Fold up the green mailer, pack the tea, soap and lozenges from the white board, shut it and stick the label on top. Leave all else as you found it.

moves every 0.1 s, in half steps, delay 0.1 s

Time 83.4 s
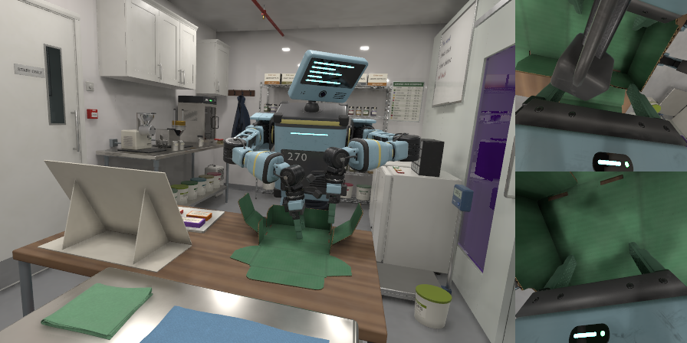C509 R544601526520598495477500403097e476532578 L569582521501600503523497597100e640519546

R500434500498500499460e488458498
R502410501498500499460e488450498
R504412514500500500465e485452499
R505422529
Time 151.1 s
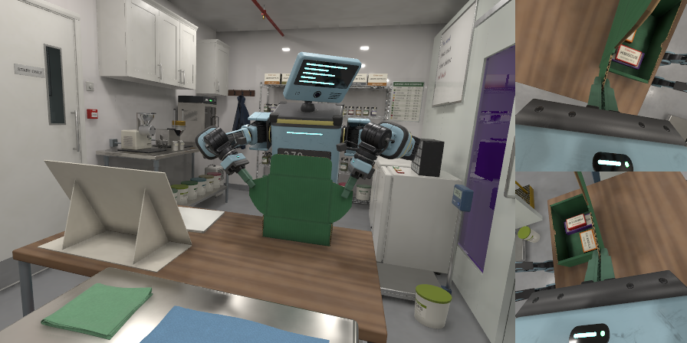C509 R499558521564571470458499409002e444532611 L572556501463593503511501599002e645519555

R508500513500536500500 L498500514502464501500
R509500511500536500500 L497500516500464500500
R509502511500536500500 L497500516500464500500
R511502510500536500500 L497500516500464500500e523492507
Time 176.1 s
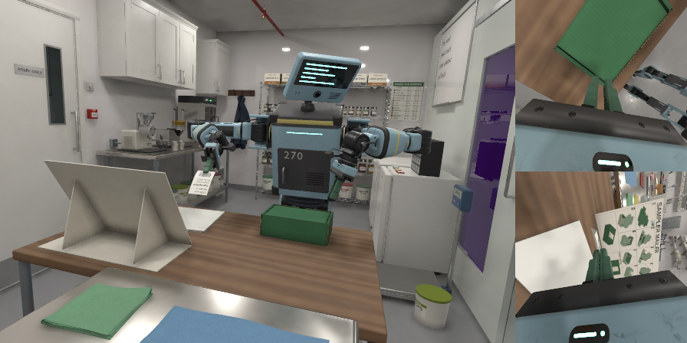C509 R456554555488554416487416448000e419517661 L567565527466594502495496600011e655515558

R602504472500504500500 L471512467495534509500
R604502471e531502384 L471512467495534509500
R604502471500502500500e542500383 L472510470493532508500
R602502470e552504386 L476510476493528508500
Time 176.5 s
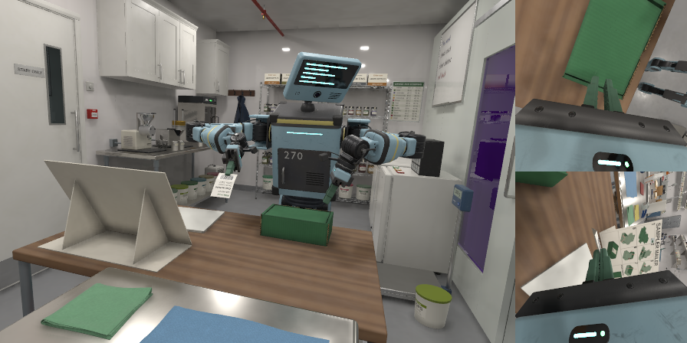C509 R478555549486554417486416448000e425518637 L561567520461592509521500598011e647519556

R604502471500502500500e561506389 L486506485496518505500
R602500472500504500500e572506395
R604500473e578508403
R604504473500502500500e583508411
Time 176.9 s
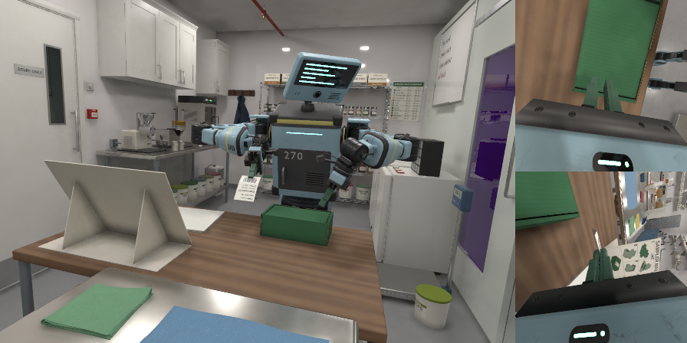C509 R501555542484553417485415449000e440519613 L558568517459591511532503595011e644520555

R602504472e589508420
R602500470498502499500e595506428
R602502472
R597502475500502500500
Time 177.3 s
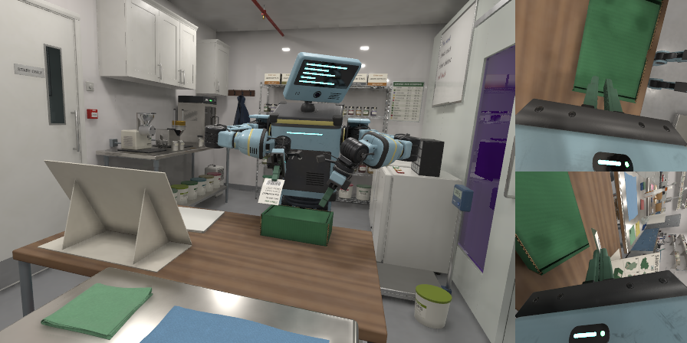C509 R523556536483553417484415449000e461521597 L558568517459591511531503595011e644520555

R569514482
R539524490
R514518496
R504506499498500499500
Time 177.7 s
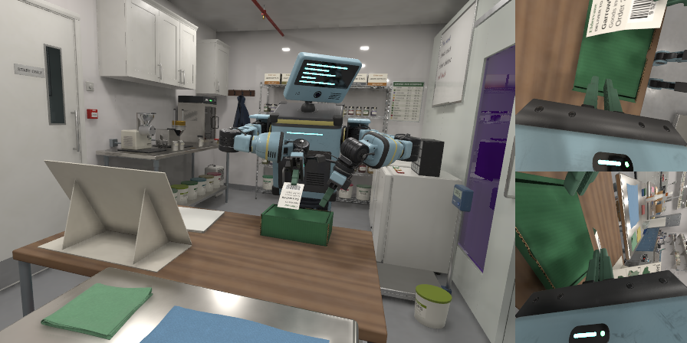C509 R537559533482553417484415449000e471524592 L558568517459591511531503595011e644520555

R500500500
hold
hold
hold
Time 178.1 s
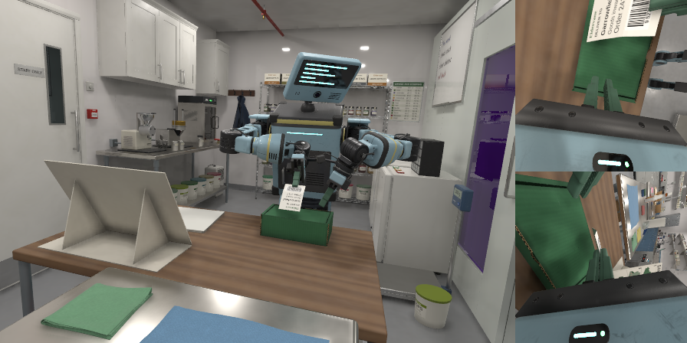C509 R537559533482552417483415450000e471524592 L558568517459591511531503595011e644520555

hold
R498498499
hold
hold
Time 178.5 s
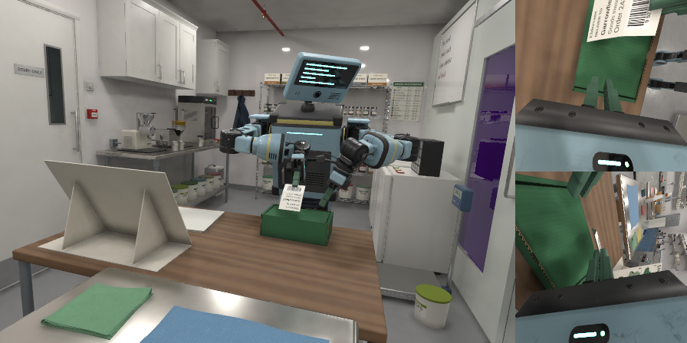C509 R536559532482552417483415450000e471524593 L558568517459591511531503595011e644520555

hold
R496516499
R492532499500502500500
R494538504e501514503
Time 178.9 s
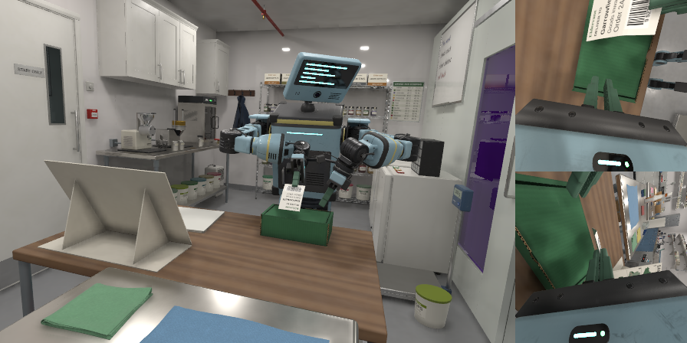C509 R536561532482553417483415450000e471526593 L558568517459591511531503595011e644520555

R502534513
R506532519
R508536521 L495502503
R506536519 L468504507
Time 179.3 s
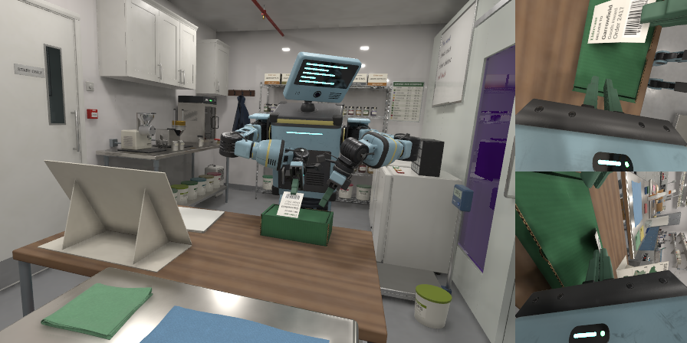C509 R536569535481553417483415450000e471529593 L558568517459591511531503595011e644520555

R505536516 L437510511e453498489
R504538514 L417514515
R503536509 L410514517
R503522505 L414516518500502500500
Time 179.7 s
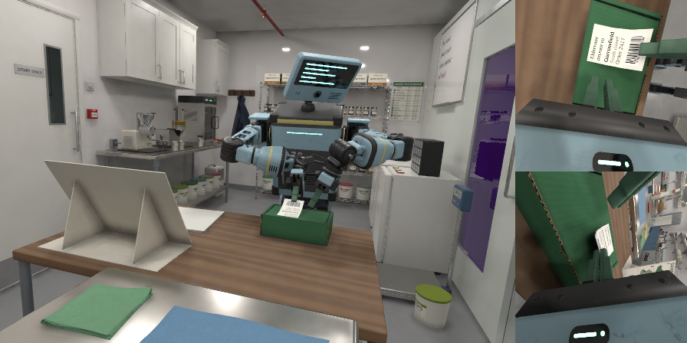C509 R537577539481553417483415450000e473535594 L544571520459591511532502595011e631521553

L424520515
L448528511
L477534505e479510501
R500500500 L496536501
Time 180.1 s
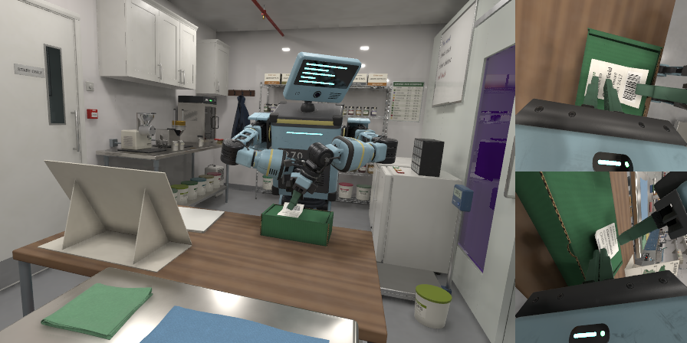C509 R538579539481552417483415450000e473535594 L530576523460591512532502595011e620523553

R500500500502500501513 L500534500
R500498500 L500526500
R500494500500500500500
hold
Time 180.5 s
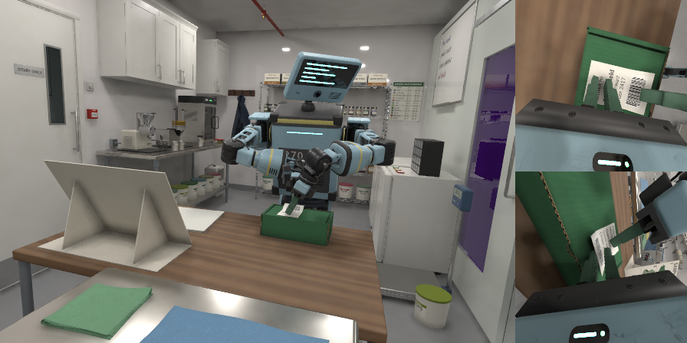C509 R538579539481553417483415450013e473535594 L530578523459590512532503595012e620524553

R501496503
R504496514
R508496528
R512498535e510500495
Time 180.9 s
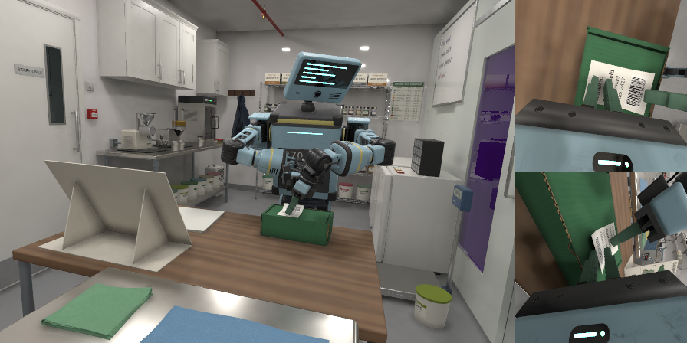C509 R539578542481553417483415450013e473535594 L530578523459590512532502595012e620525553

R512498533
R506498519
hold
hold
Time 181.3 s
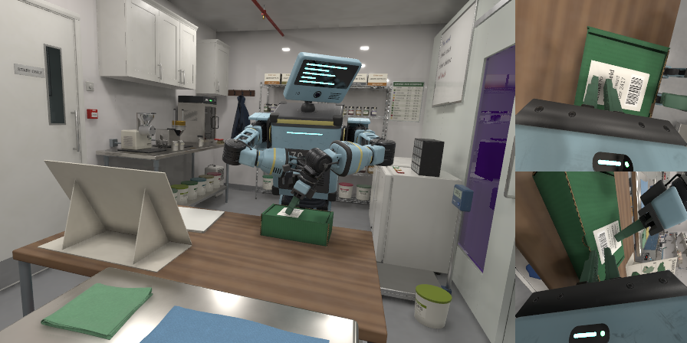C509 R541577548481553417483415450013e475535593 L530578523459590512532502595012e620525553

hold
hold
hold
R500500494
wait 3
R498478514 L501500503
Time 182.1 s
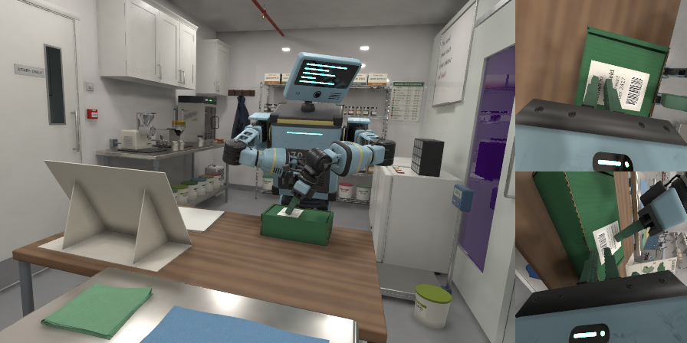C509 R541577548481553417483415450013e475535593 L530578523459590512532503595012e620525553

R495456528500500500517 L503480509
R470450520 L510476535
R444454505 L518488554e544486502
R424456494 L514518542e531500502
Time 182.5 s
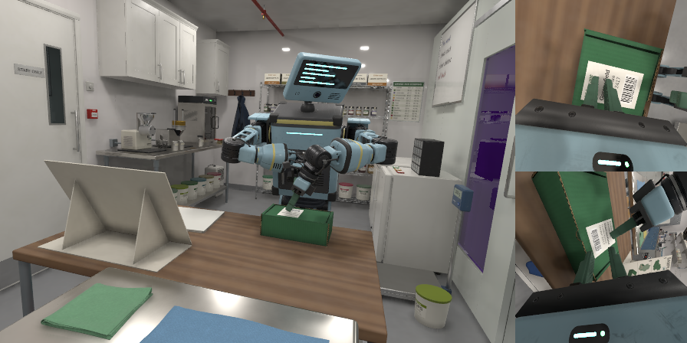C509 R536569551481553417483415450030e468530595 L531575528459591511532502595011e626522552

R416458487 L504536514
R411460484e414460546 L499532502
R411456484e418456553 L500508500
R418460488e428466554 L501492503500500500500
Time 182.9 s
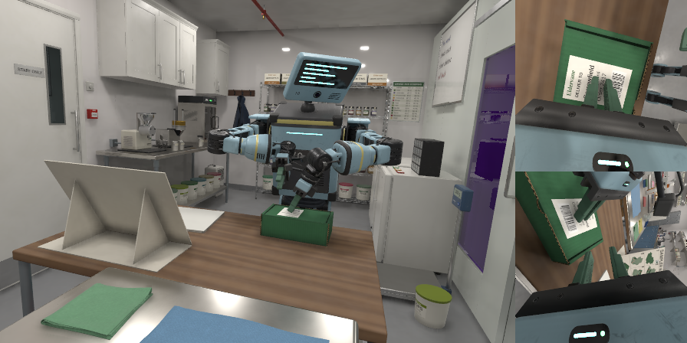C509 R518559549481552417483415450030e450522605 L533579531459591511532503595011e627524553

R430466490500500500540e442474550 L503474509
R460480493500500500540 L510472535
R488494498500500500540 L518490556
R500502500500500500540 L516522543
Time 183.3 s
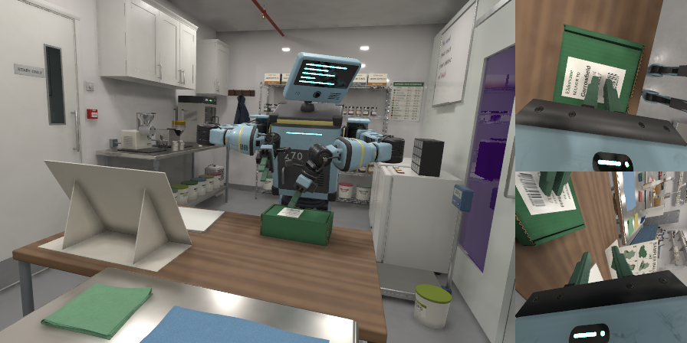C509 R506553547481553417483415450053e442518612 L534575537459591511532503595011e632522553

R501502498500500500540 L508538515
R499502497500500500536 L499528502
L498504499
L500476500e501482498
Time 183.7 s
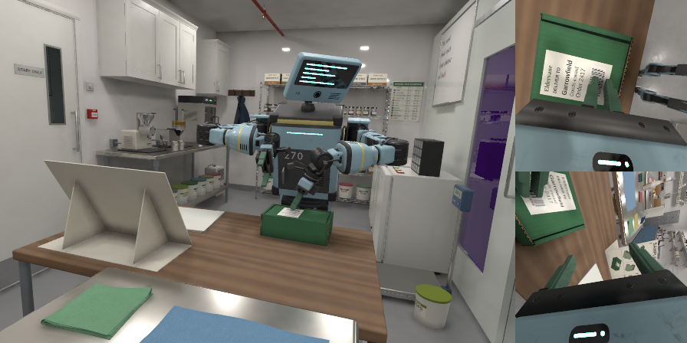C509 R506553547481552417483415450109e442518612 L536579540459591511532503595012e633524553

L505442497502500501540e507466498
L529430488500500500540e528464503
L556440482500500500540e548472507
L573448477500500500540e561478512
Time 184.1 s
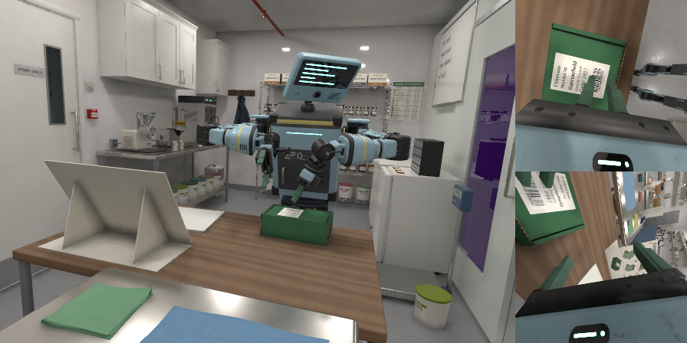C509 R506553547481552417483415450110e442518612 L540568539459591511532503595037e639517554

L580454473500500500540e564482517
L582456474502500501540e563482520
L582456474502500501537
L577464477
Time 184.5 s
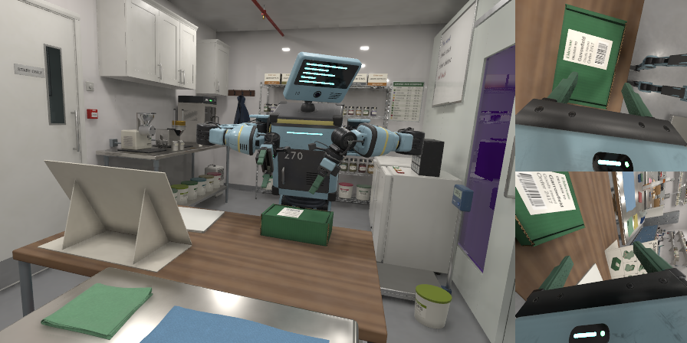C509 R506553547481552417483415450110e442518612 L558557533459590511532503595095e653513558

L566468479
L538480487
L512494495
hold
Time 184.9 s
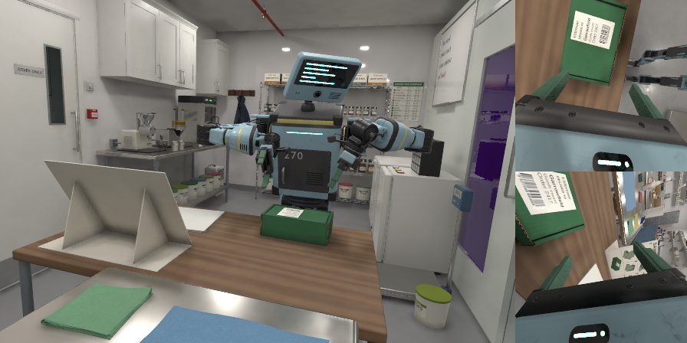C509 R506553547481553417483415450110e442518612 L569552530459590511532503595110e659512560

hold
hold
hold
R501500503
hold
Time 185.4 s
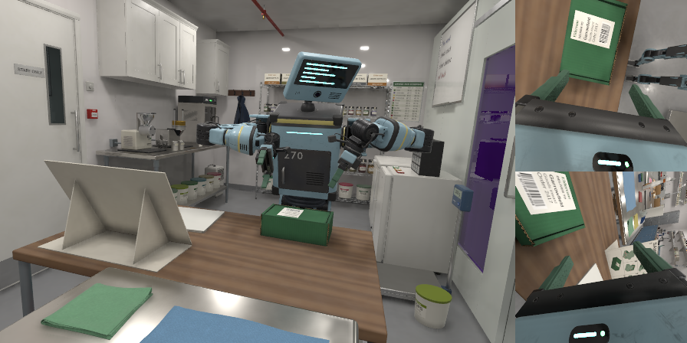C509 R506553547481553417483415450110e442518612 L569552530459590511532503595110e659512560

hold
hold
hold
hold
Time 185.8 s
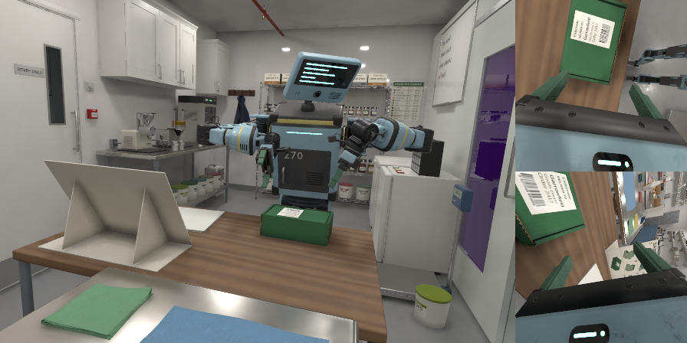C509 R506553547481553417483415450110e442518612 L569552530459590511532503595110e659512560

hold
hold
hold
hold
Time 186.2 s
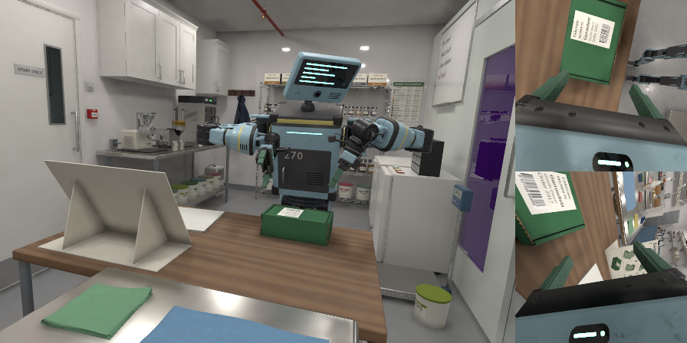C509 R506553547481553417483415450110e442518612 L569552530459590511532503595110e659512560

done
